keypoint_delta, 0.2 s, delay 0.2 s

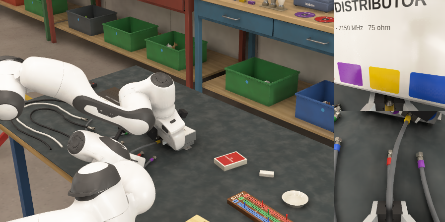R -167 932 1574, 41 60 68, 86 0 -52, 6. L -47 928 1694, -4 94 35, 62 30 -73, 11. Camera 968, -1 44 90, 100 3 0

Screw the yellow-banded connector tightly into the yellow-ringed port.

R501500500504500498496500502 L512510487483494520473476531
